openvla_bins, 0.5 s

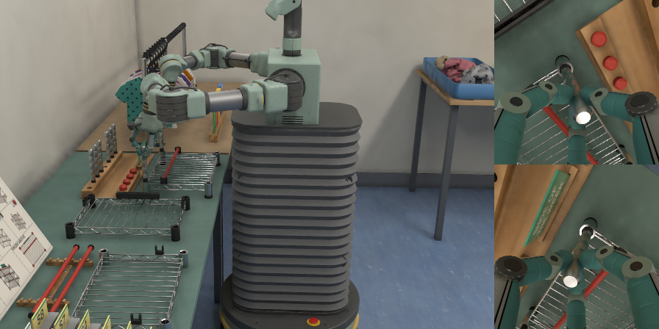R -337 -153 2361, -20 92 34, 98 20 2, 8, tips 0 -13 144, 11 5 143, -10 5 143. L -353 -39 2065, -21 91 36, -98 -22 -3, 8, tips 0 13 145, 11 -6 144, -10 -5 143. Base. Camera 850, 0 -94 -35

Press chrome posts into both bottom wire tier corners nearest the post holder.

127 124 127 128 128 128 30 128 101 144 157 145 153 100 144 153 126 124 127 128 128 128 32 128 156 144 158 111 153 98 111 153 128 128 128
